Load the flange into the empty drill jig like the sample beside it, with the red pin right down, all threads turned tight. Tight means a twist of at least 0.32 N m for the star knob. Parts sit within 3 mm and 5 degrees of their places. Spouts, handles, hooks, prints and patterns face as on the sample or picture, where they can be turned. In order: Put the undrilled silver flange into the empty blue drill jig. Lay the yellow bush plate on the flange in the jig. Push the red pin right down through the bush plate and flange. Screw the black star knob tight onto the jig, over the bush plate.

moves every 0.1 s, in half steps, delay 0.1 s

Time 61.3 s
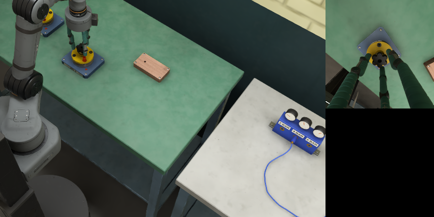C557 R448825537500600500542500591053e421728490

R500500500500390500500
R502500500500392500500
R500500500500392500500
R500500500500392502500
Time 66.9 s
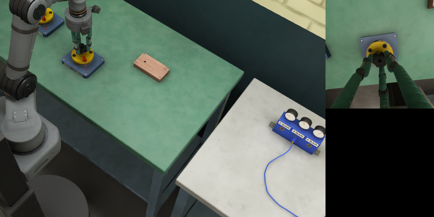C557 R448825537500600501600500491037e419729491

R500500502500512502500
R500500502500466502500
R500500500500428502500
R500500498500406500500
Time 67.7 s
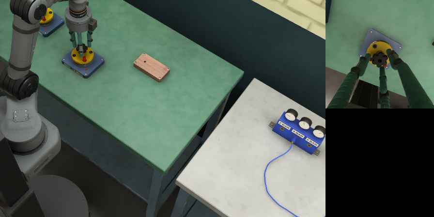C557 R448825537500600501576499565053e419729490

R500500500500394502500
R500500500500394502500
R500500500500394500500
R500500500500394500500
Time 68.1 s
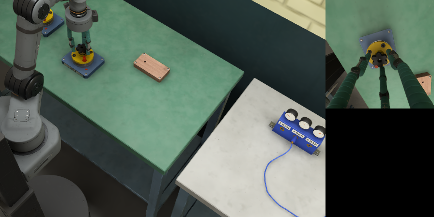C557 R448825537500600500507500600053e422728490

R500500500500394502500
R502500500502394502500
R502500500502394502500
R500500500500394500500
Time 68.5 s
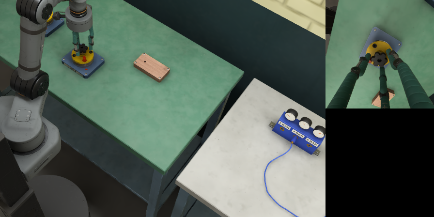C557 R448825537500600501433499574053e424727489

R498500500500394500500
R500500500500394500500
R500500500500392502500
R500500500500392502500
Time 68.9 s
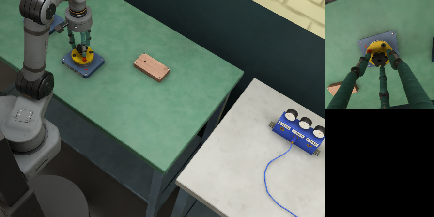C557 R448825537500600500400500504053e427727488

R500500500500394502500e508500496
R500500500500394500500
R500500500500394500500
R500500500500394500500
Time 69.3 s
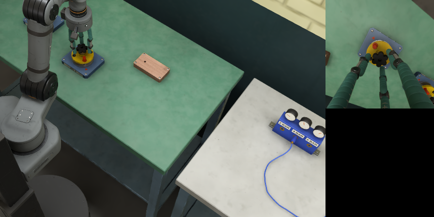C557 R448825537500600500428500431053e429727487

R502500500500394502500
R500500500500398502500
R500500500502416502500
R500500500502438500475
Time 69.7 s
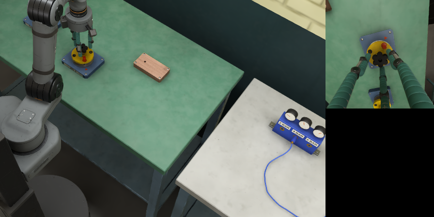C557 R448825537500600500496500400053e433727486

R500500500500464500500
R500500500500484500500
R500500500500494500500
hold
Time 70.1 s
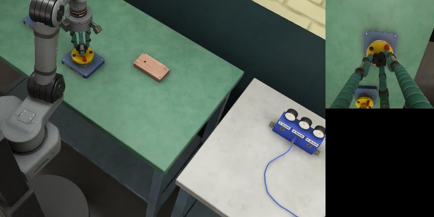C557 R448825537500600500520501402039e434727486

hold
R502500502500524500500
R502500502500550500500
R502500502500578500500
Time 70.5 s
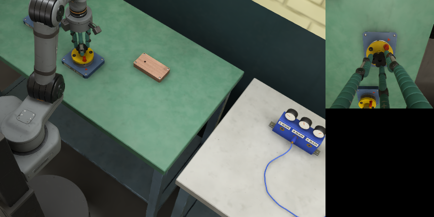C557 R448825537499600500509500400038e434727486

R502500502500598500500
R502500502500606500500
R500500502498608500500
R500500502498610500500e478500510
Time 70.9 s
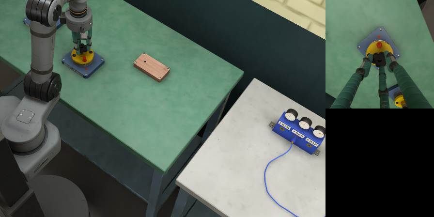C557 R448825537499600501442500419037e432727486

R500500502498610500500
R500500502498610500500
R500500502498610500500
R500500502498610500500
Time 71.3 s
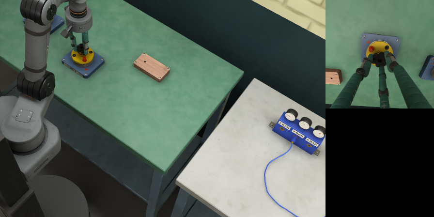C557 R448825537500600501401500486037e428726487

R500500502498608500500
R500500502498608500500
R500500502498610500500
R500500502498610502500
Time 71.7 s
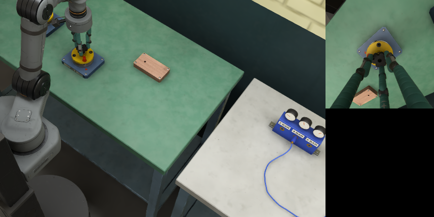C557 R448825537500600501422499562037e425727488

R500500502498610502500
R500500502498610502500
R500500502498610502500
R500500502498610502500
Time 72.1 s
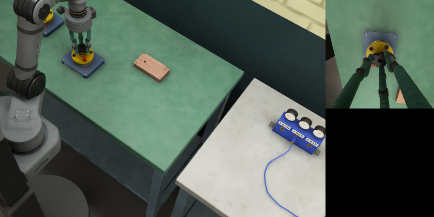C557 R448825537500600501491499600037e422727489

R500500502498610502500
R500500502498610502500
R500500502498610502500
R500500502500610502500
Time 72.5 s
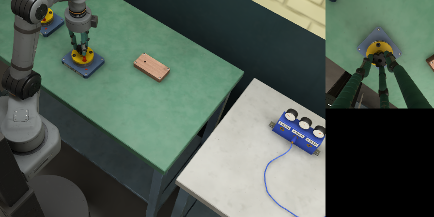C557 R448825537501600501566499575037e420728490

R500500502500610502500
R500500502500608502500
R500500502500604502500
R500500500500586502500
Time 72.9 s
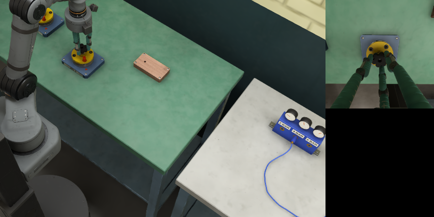C557 R448825537500600501600500504037e419729491

R500500500500558502516
R500500500500510502500
R500500502500464502500
R500500500500424502500
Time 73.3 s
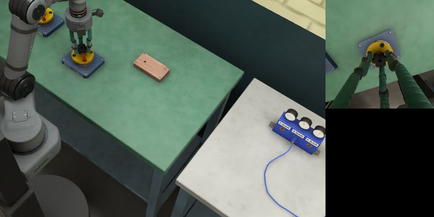C557 R448825537500600501597500477047e418730491

R500500500500400500500
R500500500502392500500
R500500500502390500500
R500500500500390500500
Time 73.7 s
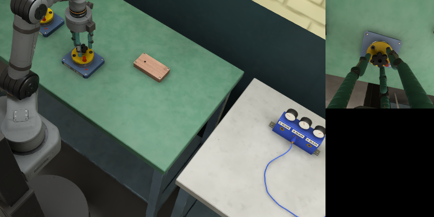C557 R448825537500600501588500548053e420729491

R500500500500390502500e504500500
R500500500500390502500
R500500500500388500500
R500500500500388500500
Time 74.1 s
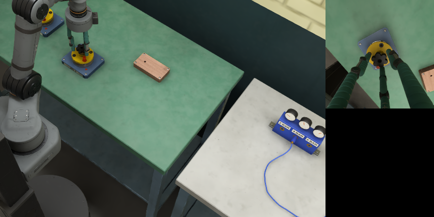C557 R448825537500600500524500597053e421728490

R500500500500390502500
R500500500502390502500
R500500500502390500500
R500500500500390500500
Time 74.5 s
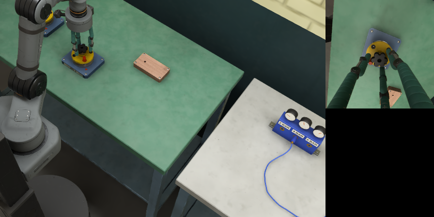C557 R448825537500600501444499583053e423728489

R500500500500390502500
R500502500500390502500
R500500500500390500500
R500500500500390500500
